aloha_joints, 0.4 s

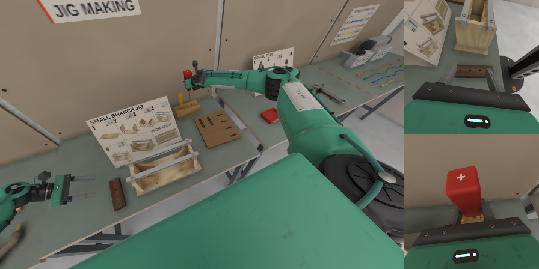R joints 82 37 -100 66 45 -28 -123, 889 -304 257, 81 7 -58, 8 -100 -1, 42. L joints 30 62 -50 87 -56 66 -96, 517 330 129, -2 -81 -58, -100 3 -1, 70. Torso joints 760. Base. Camera 124 -32 763, 55 -27 -79, -43 -90 0
[0.516, 1.083, -0.881, 1.515, -0.976, 1.146, -1.668, 0.63, 1.426, 0.646, -1.753, 1.149, 0.789, -0.497, -2.151, 0.38, 0.760, 0.000, 0.000, 0.000]

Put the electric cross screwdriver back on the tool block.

[0.514, 1.084, -0.880, 1.517, -0.974, 1.145, -1.669, 0.63, 1.359, 0.601, -1.743, 1.016, 0.748, -0.401, -2.139, 0.29, 0.760, 0.000, 0.000, 0.000]
